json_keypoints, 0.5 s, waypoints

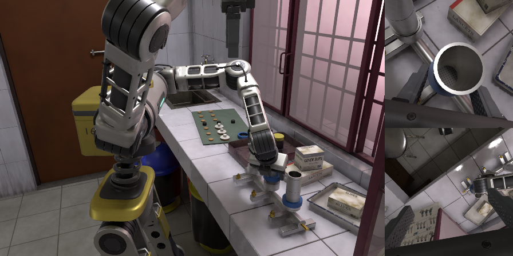R 304 -157 1396, 0 0 -100, 0 100 0, 110. L 455 62 938, 25 51 -82, 89 -45 0, 58. Base. Camera 267 -850 1506, -7 91 -40, 100 6 -4
{"right": {"points": [303.6, -157.5, 1515.8, 303.6, -222.4, 1395.8, 303.6, -92.4, 1395.8]}, "left": {"points": [424.8, 1.2, 1037.0, 490.0, 44.4, 938.0, 420.4, 79.5, 938.2]}, "base": [0.0, 0.0, 0.000]}

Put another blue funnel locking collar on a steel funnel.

{"right": {"points": [303.4, -157.4, 1515.8, 303.5, -222.3, 1395.8, 303.5, -92.3, 1395.9]}, "left": {"points": [424.0, 1.2, 1019.3, 485.1, 46.3, 920.4, 424.5, 77.0, 920.3]}}
